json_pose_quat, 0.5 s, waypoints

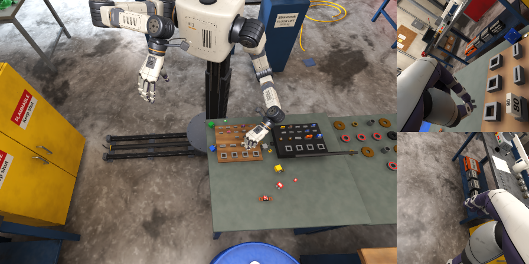R 521 19 1380, 0 0 -100, 100 0 0, 96, tips 15 -12 123, 21 106 124, 4 106 125, -13 107 122, -28 104 102. L 386 401 969, 44 3 -90, -75 56 -35, 0, tips 14 -37 124, 17 -52 125, 6 -45 63, -10 -43 56, -22 -42 51. Base. Camera 943 439 2019, -43 -26 -86, -46 89 -4
{"right": {"position": [0.521, 0.019, 1.380], "rotation": [0.001, -0.707, -0.707, 0.000], "gripper": 0.096, "thumb": [0.015, -0.012, 0.123], "index": [0.021, 0.106, 0.124], "middle": [0.004, 0.106, 0.125], "ring": [-0.013, 0.107, 0.122], "little": [-0.028, 0.104, 0.102]}, "left": {"position": [0.386, 0.401, 0.969], "rotation": [0.207, -0.461, 0.858, -0.091], "gripper": 0.000, "thumb": [0.014, -0.037, 0.124], "index": [0.017, -0.052, 0.125], "middle": [0.006, -0.045, 0.063], "ring": [-0.010, -0.043, 0.056], "little": [-0.022, -0.042, 0.051]}, "base": [0.000, 0.000, 0.000]}

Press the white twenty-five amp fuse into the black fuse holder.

{"right": {"rotation": [0.000, -0.707, -0.707, 0.000]}, "left": {"position": [0.317, 0.412, 0.961], "rotation": [0.356, -0.326, 0.874, 0.051], "thumb": [0.015, -0.042, 0.122], "index": [0.017, -0.047, 0.123], "middle": [0.006, -0.045, 0.065], "ring": [-0.011, -0.043, 0.057]}}
